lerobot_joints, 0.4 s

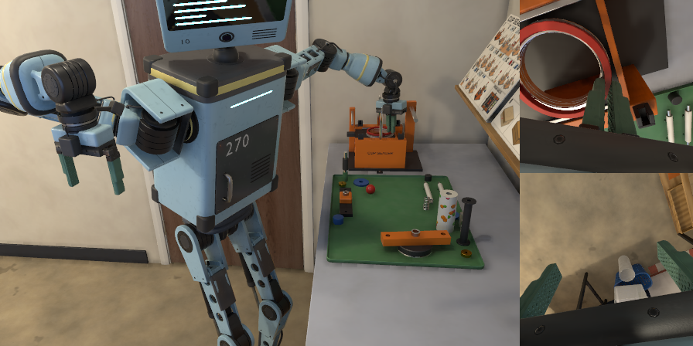R joints 71 137 -40 128 -54 98 -102, 127 -498 1234, 0 1 -100, 97 26 1, 110. L joints 82 106 -102 67 -68 63 44, 148 795 935, 7 -1 -100, 100 0 7, 6. Torso joints 506. Base. Camera 933 -906 1627, -60 67 -43, 76 64 -7
{"right_j1.pos": 71.2, "right_j2.pos": 137.5, "right_j3.pos": -39.6, "right_j4.pos": 128.4, "right_j5.pos": -54.4, "right_j6.pos": 97.8, "right_j7.pos": -101.8, "right_grip.pos": 100, "left_j1.pos": 81.8, "left_j2.pos": 106.2, "left_j3.pos": -102.0, "left_j4.pos": 66.5, "left_j5.pos": -68.4, "left_j6.pos": 63.0, "left_j7.pos": 44.3, "left_grip.pos": 5, "t1.pos": 506.2, "forward.pos": 0.0, "left.pos": 0.0, "turn_left.pos": 0.0}

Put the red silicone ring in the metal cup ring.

{"right_j1.pos": 71.2, "right_j2.pos": 137.5, "right_j3.pos": -39.6, "right_j4.pos": 128.4, "right_j5.pos": -54.4, "right_j6.pos": 97.8, "right_j7.pos": -101.8, "right_grip.pos": 100, "left_j1.pos": 80.6, "left_j2.pos": 104.5, "left_j3.pos": -102.0, "left_j4.pos": 65.5, "left_j5.pos": -69.4, "left_j6.pos": 63.6, "left_j7.pos": 45.4, "left_grip.pos": 0, "t1.pos": 506.2, "forward.pos": 0.0, "left.pos": 0.0, "turn_left.pos": 0.0}
